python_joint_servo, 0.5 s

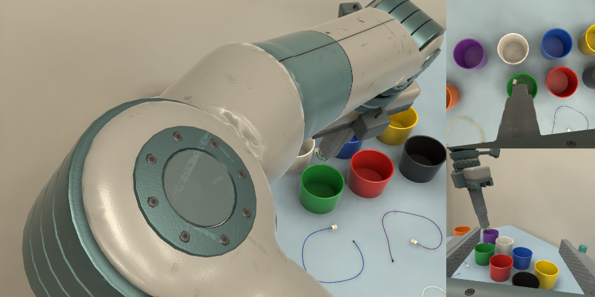R joints 57 47 -56 138 25 -41 -128, 585 -30 190, 65 76 -7, 76 -65 -3, 128. L joints -48 145 53 108 -75 63 68, 637 205 138, 28 -2 -96, 10 -99 5, 0. Torso joints 582. Camera 230 457 681, 63 -14 -77, -24 -97 -1
right.servo_j([0.992, 0.819, -0.980, 2.403, 0.442, -0.714, -2.242])
right.gripper.move(0.128)
left.servo_j([-0.845, 2.526, 0.923, 1.879, -1.315, 1.098, 1.192])
left.gripper.move(0.000)
torso.move(0.582)

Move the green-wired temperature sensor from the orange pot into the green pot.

right.servo_j([0.991, 0.819, -0.980, 2.403, 0.441, -0.713, -2.242])
left.servo_j([-0.971, 2.545, 0.892, 1.886, -1.400, 1.027, 1.241])
